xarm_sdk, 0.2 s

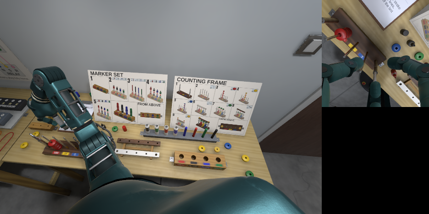R 599 118 990, 3 4 -100, -37 -93 -4, 45, tips 0 -31 152, 27 15 152, -26 15 153. Base. Head -35 52. Camera 92 -44 1506, 50 -35 -79, -57 -82 0
arm.set_servo_cartesian([598.9, 118.1, 990.1, -177.4, -0.5, -21.6])
arm.set_gripper_position(256)
arm.move_thumb(0.0, -30.6, 152.5)
arm.move_index(26.6, 15.4, 152.3)
arm.move_middle(-26.4, 15.2, 152.7)
base.move(0.0, 0.0, 0.0)
head.move(-34.9, 52.0)

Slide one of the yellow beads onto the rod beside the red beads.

arm.set_servo_cartesian([578.0, 56.1, 976.5, -176.5, -0.6, -29.4])
arm.set_gripper_position(257)
arm.move_index(27.3, 15.9, 152.2)
arm.move_middle(-26.6, 14.9, 152.6)
head.move(-34.8, 52.0)
